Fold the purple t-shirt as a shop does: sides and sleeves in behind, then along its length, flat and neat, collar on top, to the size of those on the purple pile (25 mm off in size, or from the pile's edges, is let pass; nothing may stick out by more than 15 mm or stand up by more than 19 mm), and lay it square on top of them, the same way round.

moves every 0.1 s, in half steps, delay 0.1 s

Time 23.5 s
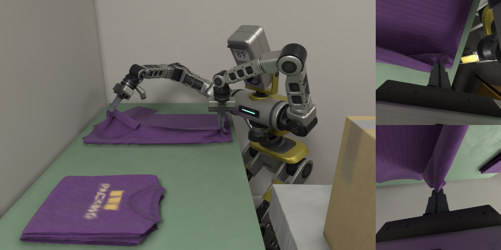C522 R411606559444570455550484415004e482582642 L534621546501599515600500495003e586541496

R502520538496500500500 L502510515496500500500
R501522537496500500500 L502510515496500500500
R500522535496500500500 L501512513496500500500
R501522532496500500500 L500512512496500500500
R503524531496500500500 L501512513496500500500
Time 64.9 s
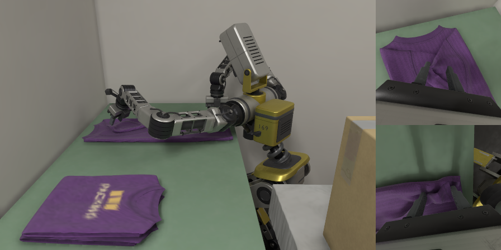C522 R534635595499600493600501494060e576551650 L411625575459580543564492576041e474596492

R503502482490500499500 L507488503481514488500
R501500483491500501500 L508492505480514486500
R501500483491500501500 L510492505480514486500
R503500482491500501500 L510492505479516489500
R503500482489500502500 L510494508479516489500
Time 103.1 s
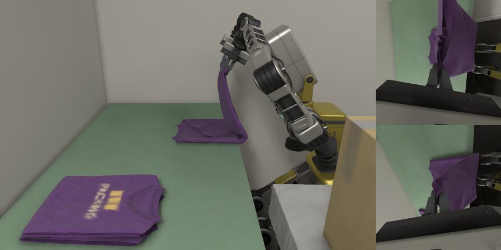C522 R539565593455589496590545499006e597554645 L536565554461587529585546476006e563550474

R488524503 L487524501
R488526503501500497500 L487526501501500497500
R488526503498500497500 L487526501
R485526502498500497500 L484526500500500496500
R484528505500500496500 L484528500
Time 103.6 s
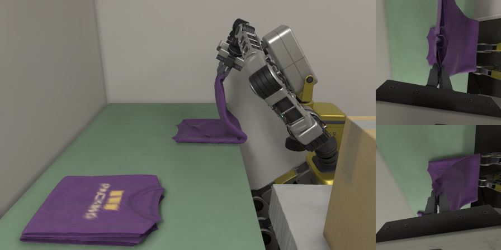C522 R535571593458591495591542499006e595556647 L533572554463588530586544475006e559553473

R484530505 L484530500500500496500
R483530503501500497500 L482530502500498496500
R482530504500500496500 L482530502500500496500
R482530504500500496500 L482530502500500496500
R482530504500500496500e491506501 L479530501500500496500
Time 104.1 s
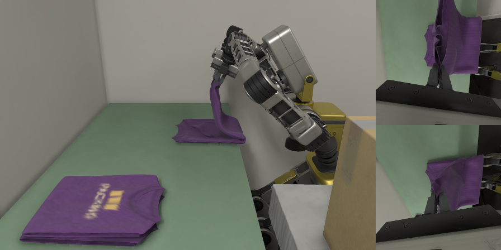C522 R531580594461592495592539499006e592559649 L528580555467590529588540475006e555557472

R479532504500500496500e491506501 L479530501500500496500
R479532504499500494500e488506500 L479532501499500494500
R479532504500500493500 L478532502499500494500
R477532505501500495500 L475532501500500496500
R475530506500500496500 L475530501501500495500
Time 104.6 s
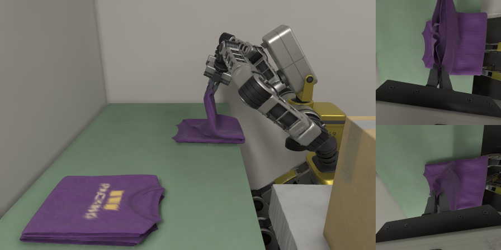C522 R525588595466594495594534499006e589561649 L522588555472592529590536475006e551561473

R475530506499500494500 L475530501500500493500
R475530506500500493500 L475530501499500494500
R474532504500500493500 L473532502499500494500
R474530504499500494500 L473530502500500493500
R473530505499500494500 L472532501500500493500
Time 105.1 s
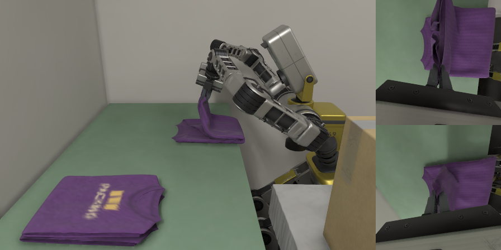C522 R517597597473596494596527499006e583565648 L514597556478593529592529475006e547568474

R473530505500500493500 L475532501499500494500
R474532504500500493500 L475530501499500494500
R477532505501500495500 L477530500500500493500
R477530505500500496500 L477530500500500493500
R476530503499500494500 L477532500499500494500
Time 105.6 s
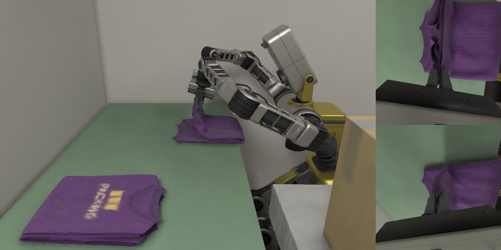C522 R511606598478597494598522499006e577568646 L508606556484595528594523475006e543573476

R478532502500500493500 L478532502499500494500
R479532501500500493500 L479532501499500494500
R480530503500500496500 L479530501499500494500
R480530503500500496500e487506489 L479530501500500496500e494512509
R480530503500500493500 L481530500501500495500e494512506
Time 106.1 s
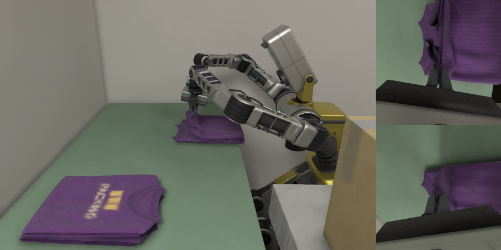C522 R505614598484599493599516498006e572571643 L502614556489596527595518475006e541578479

R484530500 L484530500500500493500
R485530502500502496500 L485530502
R485530502500500496500 L487530501498500497500
R487528501500500496500 L487528498500498496500
R489528502500500496500 L488528500500498496500
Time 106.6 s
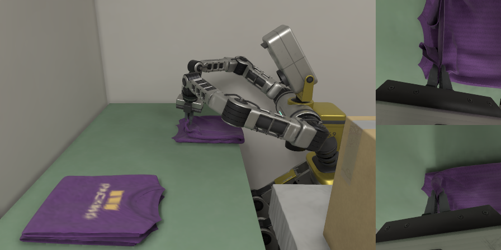C522 R501622599489599493599511498006e567574641 L498622557494596527596513475006e539582481

R491526501 L491526501500500496500
R491526501501500497500 L491526501
R493524500501500497500 L493524500499500498500
R494524501501500497500 L495524499499500498500
R497520502 L496520500501500497500
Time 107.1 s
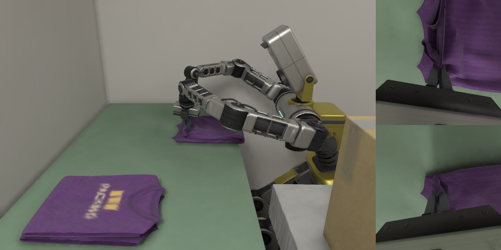C522 R498629599492599493600508498006e565577640 L496629557497596527596510475006e537586483

R498514501 L497514499
hold
L499500498
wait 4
L502498499
hold
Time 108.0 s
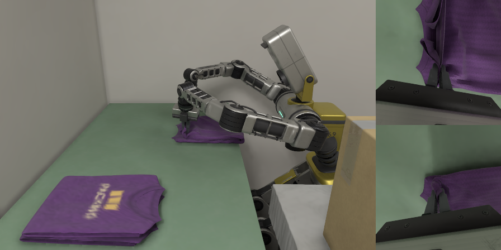C522 R498631599492599493600508498006e564578640 L495631557497596527596510475006e537587483

hold
hold
R497502502499500498512 L496504500500500500512
R491506501499500498524 L491508501498500501524
R487508498 L486510499
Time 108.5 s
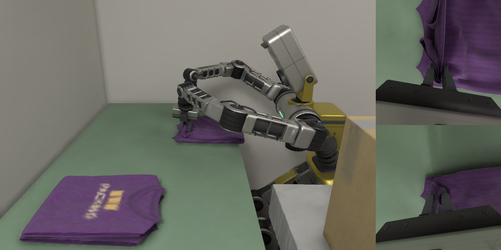C522 R498631599493599493600507498028e564578640 L495631557497596527596510475030e537587483

R483506499 L483506499
R478504499 L477502497
R475502501 L476500498
R471500502 L471500499
R468500501 L468500498
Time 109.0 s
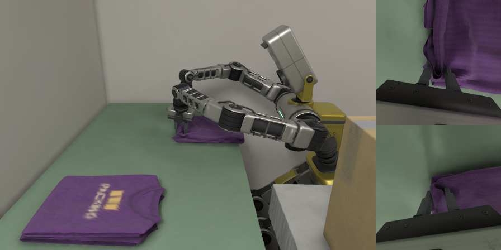C522 R492632599493599493600507498030e561580636 L489632556497596527596510475030e536588486

R467500499 L467500496
R467496499 L467498496500500500500
R471492502 L468492498
R476486503 L475486501
R487476501 L487476501
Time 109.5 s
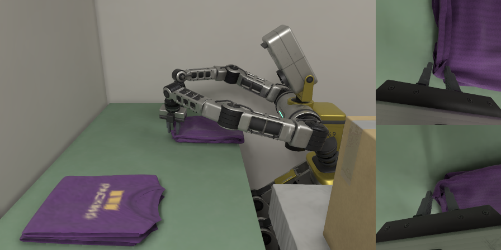C522 R484631600493599493600507498030e555582629 L480631556498596527596509475030e536590494

R497468499501500502510 L497466502501500502510
R502466499501500506500 L503466501500500504500
R504468500501500509520 L504470500500500507512
R506470499500500512500 L506470499500500512500
R509468499501500513510 L509468499502500515510
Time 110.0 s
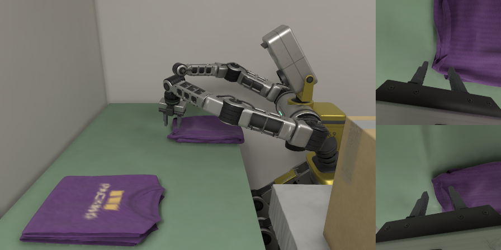C522 R483623599488599493599511498050e556579628 L480623556494596527596513475050e538586497

R511468498502500515500e530474526 L511468498502500518500
R513468499502500518510e535472530 L513468499502500518510
R516472500501500521500 L518472498501500521500
R516476500502500522500 L518476498501500521500
R511484498499500514500 L511484498501500513500
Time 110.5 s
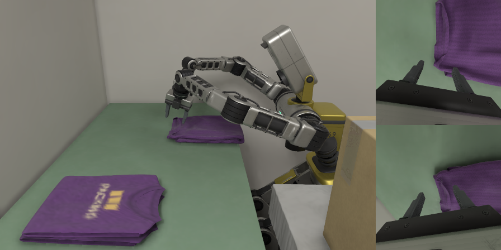C522 R487615599472596495596528499070e564573635 L484615555477593528592530475070e539580485

hold
R500502500500500500500
hold
R500500500
R500498500500500500508 L501500502
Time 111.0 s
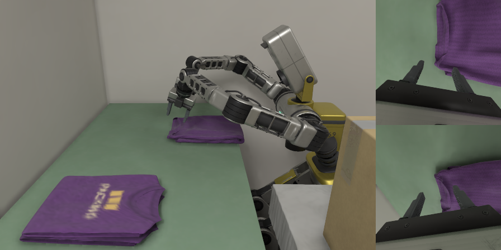C522 R488614599467594495595533499070e567571638 L485614555473592528591534475070e540579482

R506494499500500504500 L502502508501500502500
R513490499502500511507 L507504515500500504500
R517486501500500516500 L511508522500500507500
R520484502500500519508 L512508523501500509500
R522484501502500522500 L509510523501500509500
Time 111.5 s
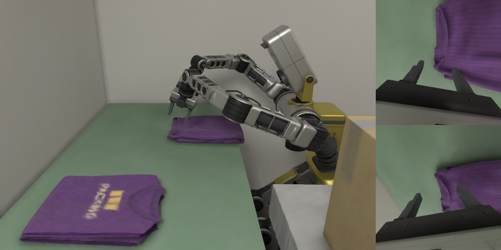C522 R491611599457590495590543499093e573570644 L487615560469591529589538475070e540578483

R523486500503500524508 L506512522502500511500
R524488502501500525500 L506516525502500511500
R524492502500500526508 L506516525499500510500e502496508
R524494502502500527500 L506518525499500510500e502494511
R524494502502500527500 L505520523502500511500e501498509
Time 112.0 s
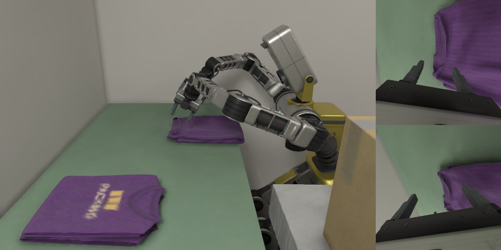C522 R498608599437577497577563500109e583571652 L488619566460587529585547476070e540578485

R524498502501500525500 L503524524503500512500
R523500503501500525500 L500526523501500513500
R520500502502500522500e526506519 L495526519499500510500
R517500501502500518500 L491524515500500507500
R510500501500500512500 L477516512
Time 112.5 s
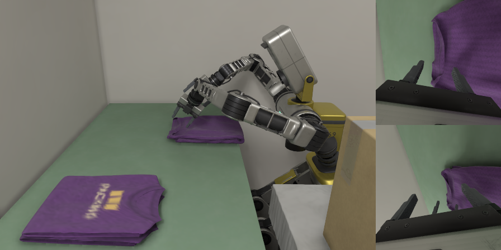C522 R504608599421562498562579501109e590573658 L488626571452583530580555476070e540579488

L465512507
L461506505
L462502502
L463500501
L464502503
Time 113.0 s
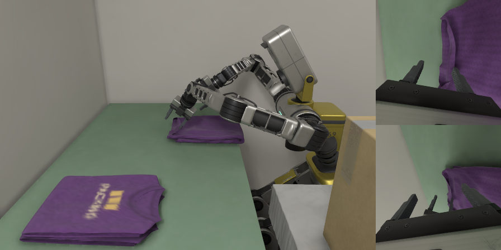C522 R504608599420560498560580501109e591574659 L478627573452582530580555476070e538583493

L462500502
L464498503
L472494501
L484490500
L490484499501500502500
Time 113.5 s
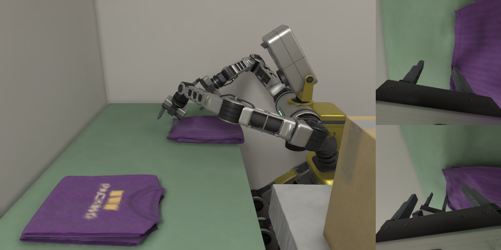C522 R504608600420560498560580501109e591574659 L470626573452582530580555476070e538586498

L493478497500500504500
L497470495
L499470494500500504500
L500482496
hold
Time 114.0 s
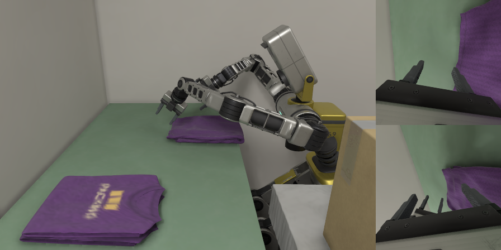C522 R504608599420560498560580501109e591574659 L469620572449581530578558476070e539584498

hold
R493500500497498499500 L506494494498496504507
R487498501496494500500 L513488487496490509514
R484498500494492501500 L516484483496486512500
R483498499492492502500 L517484482496486512507
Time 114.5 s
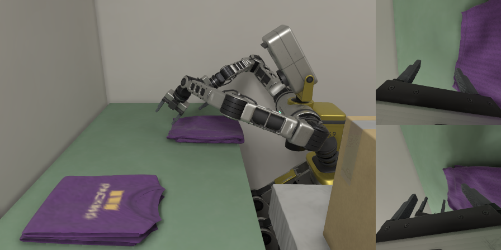C522 R502607600420560494560580501109e591575659 L471618570444579526576561479084e539581495

R481500500492492502500 L518484480496486512500
R481500500491492501500 L518484480496484512506
R479500501491490501500 L519486481494484513500
R478502499490490504500 L521486480495484515507
R478504499490490504500 L520488479495484515500
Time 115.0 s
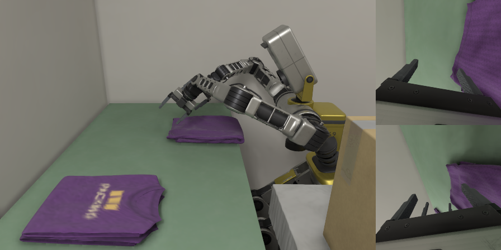C522 R496607599420557482559581499109e590579661 L476614565431571513570570487104e543572491

R479504501492490502500 L520488479495484515506
R479504501492492502500 L519490481494484513500
R481506500492492502500 L519490481494484513500
R481508500491492501500 L519492481494486513500
R481506500491492501500 L517494482496486512500
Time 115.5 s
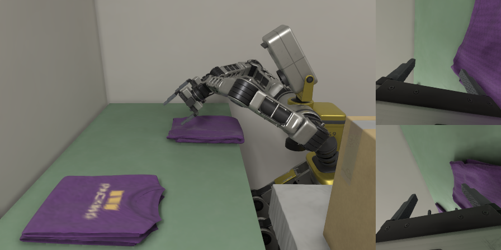C522 R491609599421554472557582498109e589582662 L481611560422563500562578493110e546567491

R483506499492492502500 L516494483496486512500
R486506499494494501500 L514496484496488509500
R491506501497496502500 L509496492497494507500
R497502499498498501500
hold
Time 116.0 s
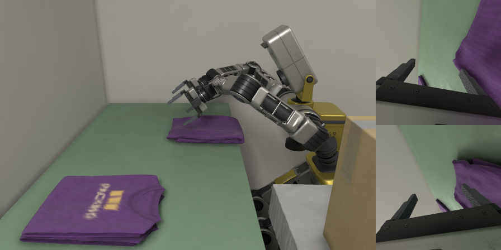C522 R488610599422552465556583496109e588584662 L484610556417555491556583496110e548564493

hold
B499500500
B493500500
B484500500
B472500501
B461500501
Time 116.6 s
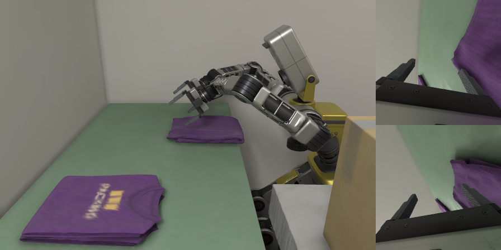C522 R490610599422552465557582496109e591584662 L487610556417556491556583496110e551564493

B451500501
B444500501
B438500501
B435500501
B434500501
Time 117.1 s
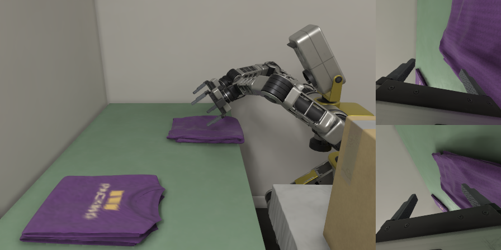C522 R521610596422552464556582496109e624584659 L518610553417555491556583496110e585564489

B435500501
B438500501
B443500501
R498500501 B450500501
B459500500
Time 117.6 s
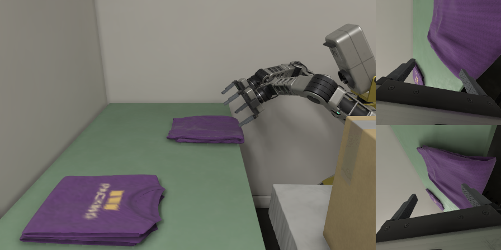C522 R551610593422552464556583496109e651584656 L548610550417555491556583496110e612564487

B469500500
B480500500
B491500500
hold
hold
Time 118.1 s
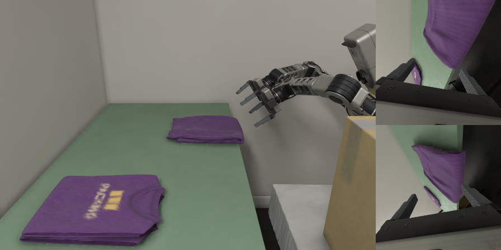C522 R566610592422551464556583497109e666584655 L563610548417555491556583496110e627564486

hold
hold
R500508500 L500510500
R501518502500502500500 L501522502
R501528502 L501530502
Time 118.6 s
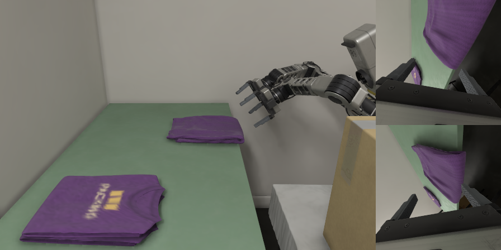C522 R566611592422552464556583497109e666585655 L563611548417555490556583496110e627564486

R499532503 L499530503
R499534503 L499532503
R499536503 L499536503
R501536502 L499538503
R501538502 L499538503
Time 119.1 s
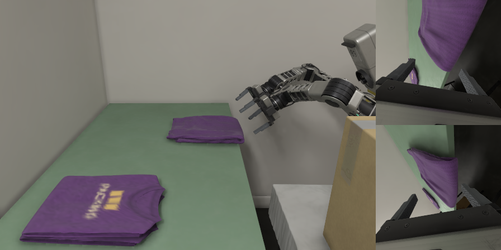C522 R566619592422552465556583496109e665588656 L563619549417555490556583496110e625568487

R498538501 L499538503
R498538501 L498538501
R494538501 L493540500
R489538502e488508496 L488538500
R484536500e484506493 L482536502
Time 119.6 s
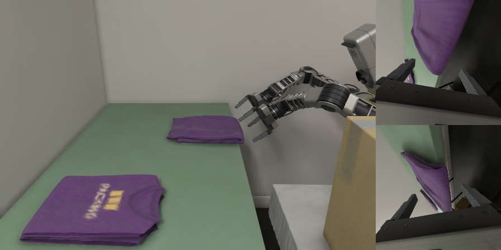C522 R565629593422552465556583496109e664592657 L562630550417555491556583496110e622573489

R479532501e480508491 L479534501
R477532500 L478530502
R475526501 L475526501
R476520503 L475522501
R476518503 L475518501
